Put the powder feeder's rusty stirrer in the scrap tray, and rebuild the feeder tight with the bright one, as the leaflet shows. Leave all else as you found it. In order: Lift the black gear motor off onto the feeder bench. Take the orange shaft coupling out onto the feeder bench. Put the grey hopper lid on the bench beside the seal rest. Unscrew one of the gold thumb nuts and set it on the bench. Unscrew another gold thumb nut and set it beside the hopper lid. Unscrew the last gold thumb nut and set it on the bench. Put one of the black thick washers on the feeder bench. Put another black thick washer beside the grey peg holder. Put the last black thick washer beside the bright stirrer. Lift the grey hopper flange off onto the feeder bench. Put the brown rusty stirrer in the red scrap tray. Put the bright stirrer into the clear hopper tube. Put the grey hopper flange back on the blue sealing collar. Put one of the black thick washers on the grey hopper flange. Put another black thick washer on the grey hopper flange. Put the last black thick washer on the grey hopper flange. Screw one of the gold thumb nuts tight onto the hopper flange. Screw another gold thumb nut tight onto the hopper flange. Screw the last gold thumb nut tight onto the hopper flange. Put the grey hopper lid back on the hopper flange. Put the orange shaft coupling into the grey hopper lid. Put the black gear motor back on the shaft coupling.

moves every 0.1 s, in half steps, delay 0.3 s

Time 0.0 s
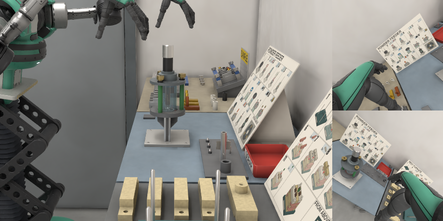C515 R466533556501600500600499501096t515488623i521606624m504606625r487607622l472604602e388544529 L503536668499600500400499498096t515512623i521394624m504394625r487393622l472396602e437528730

hold
B502497500
B506488500
B511476499
B517465499
L504502486 B522456499
R504504492 B526448499
B528443499
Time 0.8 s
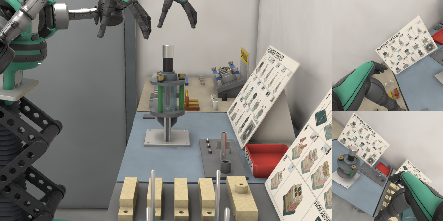C515 R469532551501600499600499501096t515488623i521606624m504606625r487607622l472604602e390544524 L505536662500600499400500498096t515512623i521394624m504394625r487393622l472396602e439528725

B529441499
B529441499
B528444498
B525451498
B520459499
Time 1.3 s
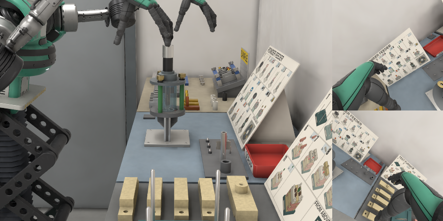C515 R483533521501600500600499501096t515488623i521606624m504606625r487607622l472604602e403544498 L520536633499600500400499499096t515512623i521394624m504394625r487393622l472396602e453528698

B515469500
B509481500
hold
hold
hold
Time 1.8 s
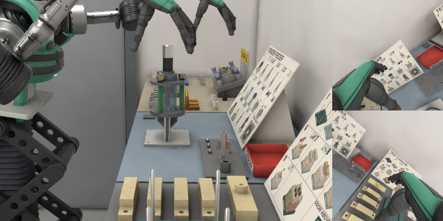C515 R494533498501600500600499500096t515488623i521606624m504606625r487607622l472604602e415544474 L531536610499600500400499499096t515512623i521394624m504394625r487393622l472396602e465528674

hold
hold
hold
hold
hold
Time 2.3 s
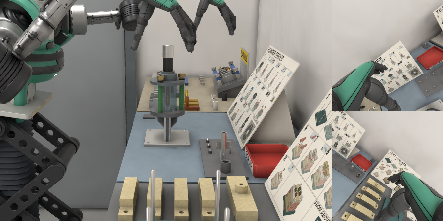C515 R494533499501600500600499500096t515488623i521606624m504606625r487607622l472604602e415544472 L531536610499600500400499499096t515512623i521394624m504394625r487393622l472396602e466528672

hold
hold
hold
hold
Li501500500r500513502l500503502
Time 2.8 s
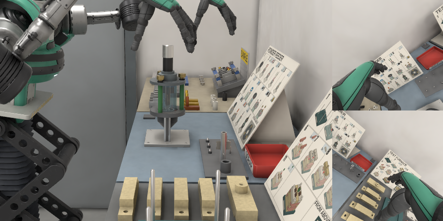C515 R494533499501600500600499500096t515488623i521606624m504606625r487607622l472604602e415544472 L531536610499600500400499499096t515512623i521394624m504394625r487393622l472396602e466528672

Li502500500m501500500r501546492l502524507
Li502500500m502500500r502561468l506556494
Lr502549450l507561465
Lr502521458l504538454
Ll501509465
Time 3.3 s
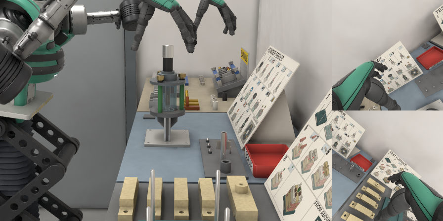C515 R494533498501600500600499500096t515488623i521606624m504606625r487607622l472604602e415544472 L531536610499600500400499499096t515512623i522395624m505394625r488426620l473411608e466528672

Ll500500488
Lr500500495l501499495
Rm500497500 Lr500500498
Ri498500500m500480498r500487501l500497502 Lr500500498
Ri496500500m500453483r500460494l502476507 Lr500500498
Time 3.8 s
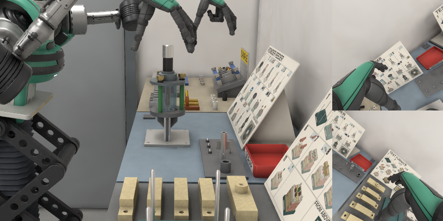C515 R494533498501600500600499500096t515488623i521606624m504606625r487607622l472604602e415544472 L531536610499600500400499499096t515512623i523394624m506394625r490460570l478462562e466528672

Ri495500500m502444459r502439468l506444494
Rm503461454r503449451l507439465
Ri498500500m502485468r502476453l504462454
Rr501496474l501491465
Rm500500496l500501488
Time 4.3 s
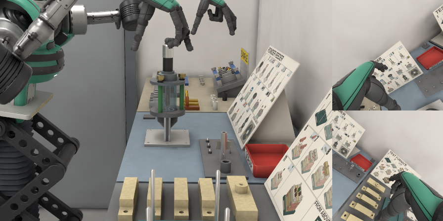C515 R494533498501600500600499500075t515488623i517605624m505550597r488552603l476561605e415544472 L531536610499600500400499499096t515512623i523394624m506394625r490460567l479461560e466528672

Rt500501500i500499500l501501495 Lt500499500i501503501m500501500
Rt500506501i500493501m500500499 L489500499t500494501i501510501m500507500
Rt500511501i500489501 L471500495t500488501i500515501m500512500
Rt500514501i500486498 L450502491t500486501i500512500m500512500
Rt500513495i500486491 L430502489t500488500i500511500m500512500
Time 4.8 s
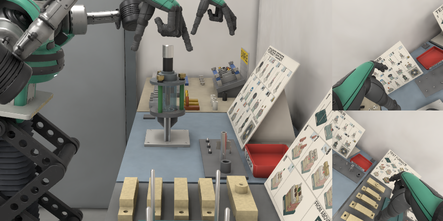C515 R494533498501600500600499500070t515489623i516604624m506544575r490540566l479539561e415544472 L531536610499600500400499499096t515512623i524396625m506394625r490460566l479461560e466528672

Rt500512489i500486484 L416502485500502500500t500489500i500511500m500512500e491492525
Rt500512483i500489485 L408502484t500487500i500511500m500512500e486468534
Rt501510487i501490492 L411502484t500487500i500506500m500512500e483452534
Rt501512492i501490498 L415502486t500496500i500505500m500505500e484454525
Rt501511497i501495500 L432502488501502502500t500497500m500505500e485456520
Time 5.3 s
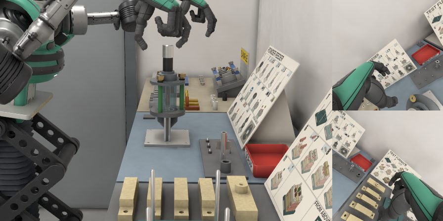C515 R494533498501600500600499500037t516510617i516580613m506544574r490540566l479539560e415544472 L515537607500600500400500500062t515493624i524417626m506414625r490460566l479461560e465529677

Rt500505499i500496500 L451502490t500500499i500502500m500501500e487460513
Ri500498500 L472500494t501486498i499507499m500507498r500499498l500499498e492476509
Rt500499500 Lt500498500i500501500m501501500r500499500l500499500e497488500
Rt500501500
Ri500498499 Lm500498501r500500501l500500501
